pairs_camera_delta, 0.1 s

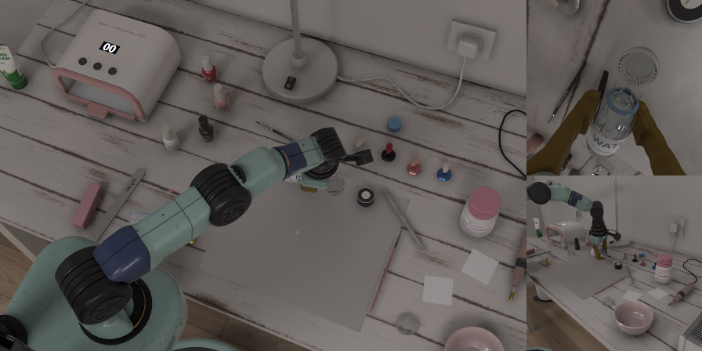R 92 -4 1359, -4 18 98, -16 97 -18, 36. Camera 1995, -10 -46 -88

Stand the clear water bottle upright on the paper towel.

position x=-1 y=-1 z=-3 rotation rx=-0.7 ry=+2.2 rz=-1.1 grip=-3
